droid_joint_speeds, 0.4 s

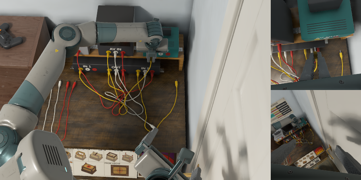R joints 35 137 30 125 -30 64 -126, 305 -223 676, 66 30 -69, 5 -93 -36, 128. L joints 96 24 -110 64 -92 75 -100, 808 260 160, 19 17 -97, 64 -77 -1, 11. Torso joints 790. Base. Camera -41 -419 1527, 41 38 -83, 66 -75 -1

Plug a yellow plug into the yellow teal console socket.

[0.00, 0.00, 0.00, 0.00, 0.00, 0.00, 0.00, 0.00, -0.07, -0.05, 0.01, -0.18, 0.01, -0.04, -0.14, 1.00, 0.000, 0.000, 0.000, 0.000]
